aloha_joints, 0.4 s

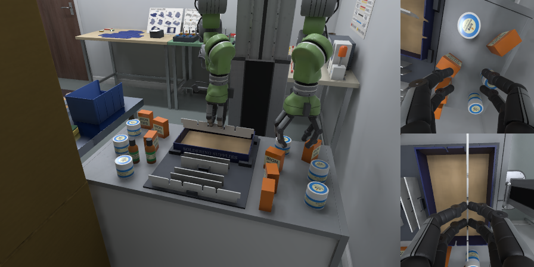R joints -19 -35 87 62 116 151 -44, 412 -86 84, 0 -2 -100, -100 0 0, 0, tips 18 -5 146, 18 8 146, -18 7 146, -18 -6 146. L joints -3 -17 89 40 122 146 51, 500 173 109, 0 0 -100, -27 96 0, 52, tips 18 34 146, 18 -34 146, -18 -34 146, -18 34 147. Torso joints 679. Base. Camera 1230 110 522, -83 -26 -50, -30 96 -1
[-0.059, -0.297, 1.555, 0.695, 2.126, 2.541, 0.882, 0.41, 0.018, 0.034, 0.146, 0.018, -0.034, 0.146, -0.018, -0.034, 0.146, -0.018, 0.034, 0.147, -0.336, -0.617, 1.523, 1.077, 2.026, 2.641, -0.772, 0.00, 0.018, -0.005, 0.146, 0.018, 0.008, 0.146, -0.018, 0.007, 0.146, -0.018, -0.006, 0.146, 0.679, 0.000, 0.000, 0.000]

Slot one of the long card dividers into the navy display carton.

[-0.059, -0.296, 1.555, 0.695, 2.126, 2.541, 0.882, 0.41, 0.018, 0.034, 0.146, 0.018, -0.034, 0.146, -0.018, -0.034, 0.146, -0.018, 0.034, 0.146, -0.353, -0.593, 1.493, 1.066, 2.028, 2.619, -0.769, 0.00, 0.018, 0.013, 0.135, 0.018, -0.019, 0.130, -0.018, -0.021, 0.129, -0.018, 0.021, 0.130, 0.679, 0.000, 0.000, 0.000]
